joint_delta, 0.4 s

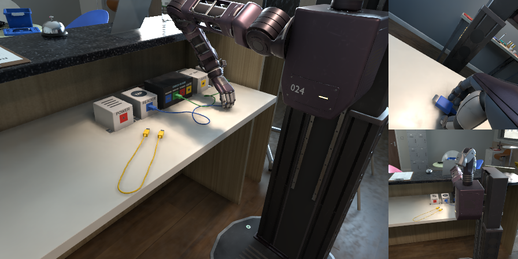R joints 146 80 82 98 39 54 -45, -112 -410 764, -10 1 -99, 12 99 0, 27, tips 13 20 104, 18 59 105, 3 59 106, -11 59 102, -23 61 92. Torso joints 602. Base. Camera 741 229 1257, -62 -59 -51, -71 71 4

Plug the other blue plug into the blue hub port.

R500503502496499498502493t500505500i500494500m501495500r500495500l500495500 B500500500
